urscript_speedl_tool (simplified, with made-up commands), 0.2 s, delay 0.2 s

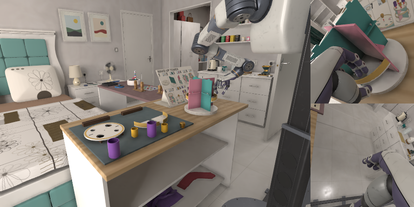R 864 -140 1139, 0 100 0, -19 0 98, 96, tips 15 -12 123, 21 106 124, 4 106 125, -13 107 122, -28 104 102. L 422 272 1123, -16 99 1, 96 16 -21, 24, tips 15 -27 124, 24 -66 125, 6 -66 125, -10 -40 66, -22 -39 59. Base. Camera 403, -1 29 96, 100 3 0

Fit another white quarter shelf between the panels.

right: speedl(in_tool([0.000, 0.000, 0.000, 0.00, 0.00, 0.00]), a=5)
right: rq_move(0)
right: set_thumb([0.000, 0.000, 0.000])
right: set_index([0.000, 0.000, 0.000])
right: set_middle([0.000, 0.000, 0.000])
right: set_ring([0.000, 0.000, 0.000])
right: set_little([0.000, 0.000, 0.000])
left: speedl(in_tool([-0.008, -0.019, -0.210, 0.00, 0.00, 0.00]), a=5)
left: rq_move(192)
left: set_thumb([0.000, 0.000, 0.000])
left: set_index([0.000, 0.000, 0.000])
left: set_middle([0.000, 0.000, 0.000])
left: set_ring([0.000, 0.000, 0.000])
left: set_little([0.000, 0.000, 0.000])
set_base([0.000, 0.000, 0.00])
